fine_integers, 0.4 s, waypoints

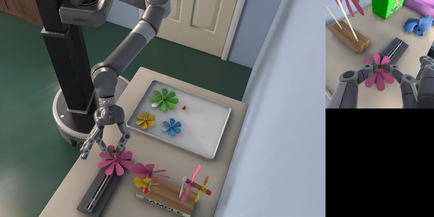R 339 -670 126, 22 -63 -74, -93 -37 4, 10, tips 0 -18 176, 30 111 168, 0 16 178, -30 117 164. Camera 546 -1182 1120, -4 59 -80, 99 13 5
33879,-67017,12626,21509,-14320,7913,1047,0,-1779,17562,3034,11054,16779,0,1598,17799,-3034,11707,16368

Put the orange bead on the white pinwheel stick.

33862,-66951,9570,21510,-14327,7907,0,0,-1508,17480,3034,11047,16785,0,1259,17670,-3034,11745,16347
